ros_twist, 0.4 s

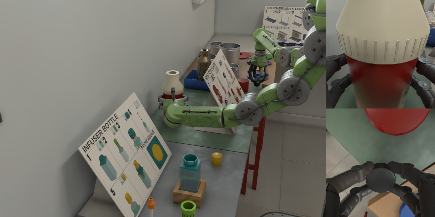R 344 -596 47, 0 0 -100, 82 -58 0, 18, tips 20 -16 145, 18 18 146, -18 19 146, -18 -19 146. L 667 -64 109, 36 -91 -18, -93 -37 0, 84, tips 18 51 147, 18 -49 146, -18 -49 147, -18 50 146. Base. Camera 158 1351 815, 33 -83 -45, -93 -36 -2

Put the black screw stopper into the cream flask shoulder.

right_twist: {linear: {x: 0.114, y: 0.031, z: 0.160}, angular: {x: 0.00, y: 0.00, z: 0.13}}
right_gripper: {position: 0.003}
right_thumb: {thumb_x: 0.000, thumb_y: 0.000, thumb_z: 0.000}
right_index: {index_x: 0.000, index_y: 0.000, index_z: 0.000}
right_middle: {middle_x: 0.000, middle_y: 0.000, middle_z: 0.000}
right_ring: {ring_x: 0.000, ring_y: 0.000, ring_z: 0.000}
left_twist: {linear: {x: 0.000, y: 0.000, z: 0.000}, angular: {x: 0.00, y: 0.00, z: 0.00}}
left_gripper: {position: 0.069}
left_thumb: {thumb_x: 0.000, thumb_y: 0.000, thumb_z: 0.000}
left_index: {index_x: 0.000, index_y: 0.000, index_z: 0.002}
left_middle: {middle_x: 0.000, middle_y: 0.000, middle_z: 0.000}
left_ring: {ring_x: 0.000, ring_y: 0.000, ring_z: 0.003}
cmd_vel: {linear: {x: 0.000, y: 0.000}, angular: {z: 0.000}}
